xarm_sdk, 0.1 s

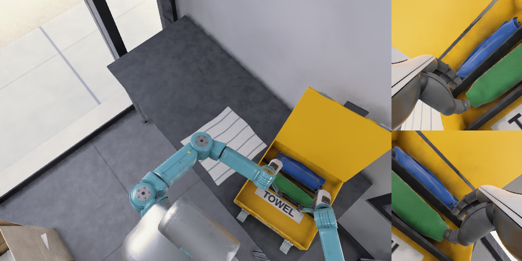R 577 -253 95, 0 0 -100, 99 15 0, 35, tips 15 22 124, 21 72 125, 4 72 125. L 553 -34 95, 0 0 -100, -100 -8 0, 36, tips 15 -21 124, 21 -72 125, 4 -72 125. Base. Camera 125 -30 1339, 25 30 -92, 69 -72 -4
right.set_servo_cartesian([577.3, -252.8, 94.6, 179.9, -0.1, 98.9])
right.set_gripper_position(311)
right.move_thumb(15.4, 22.0, 124.0)
right.move_index(21.3, 72.1, 125.4)
right.move_middle(4.1, 72.3, 125.3)
left.set_servo_cartesian([552.6, -33.7, 94.9, -179.9, 0.3, -85.3])
left.set_gripper_position(320)
left.move_thumb(14.7, -21.1, 124.2)
left.move_index(21.3, -72.2, 125.3)
left.move_middle(4.2, -72.4, 125.2)
base.move(0.0, 0.0, 0.0)

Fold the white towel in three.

right.set_servo_cartesian([575.2, -252.7, 111.7, 180.0, -0.2, 98.9])
right.set_gripper_position(312)
right.move_thumb(15.6, 21.7, 124.0)
right.move_index(21.3, 72.4, 125.4)
left.set_servo_cartesian([549.8, -33.7, 111.6, -180.0, 0.4, -85.3])
left.set_gripper_position(318)
left.move_thumb(14.8, -20.9, 124.2)
left.move_index(21.3, -72.3, 125.3)
left.move_middle(4.3, -72.5, 125.2)
